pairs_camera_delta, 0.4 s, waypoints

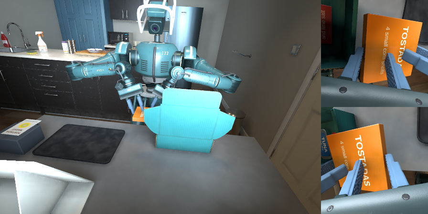R -112 15 726, 30 93 19, -95 28 12, 38. L -24 20 729, -47 86 21, -88 -47 -4, 38. Base. Camera 477, 5 -89 -46

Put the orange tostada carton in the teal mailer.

R: position x=+3 y=+0 z=-2 rotation rx=-0.1 ry=-0.3 rz=-1.1 grip=-3 | L: position x=-5 y=-1 z=+1 rotation rx=-0.1 ry=-0.1 rz=+0.4 grip=-2 | base forward=+0 left=+3 turn_left=+0.1
